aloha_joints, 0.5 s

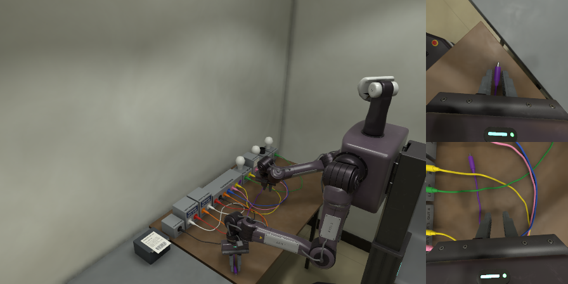R joints 36 6 -60 71 61 -111 66, 523 -95 63, 7 -33 -94, -98 -21 0, 22. L joints -5 12 17 98 -17 -106 134, 365 420 15, -24 25 -94, 72 70 0, 18. Torso joints 753. Base. Camera -184 1227 1132, 56 -68 -47, -77 -63 -1
[-0.092, 0.211, 0.295, 1.702, -0.305, -1.845, 2.341, 0.17, 0.630, 0.103, -1.052, 1.243, 1.067, -1.930, 1.153, 0.20, 0.753, 0.000, 0.000, 0.000]

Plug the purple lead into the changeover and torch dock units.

[-0.091, 0.209, 0.302, 1.711, -0.305, -1.854, 2.333, 0.00, 0.631, 0.099, -1.049, 1.236, 1.066, -1.927, 1.152, 0.20, 0.753, 0.000, 0.000, 0.000]
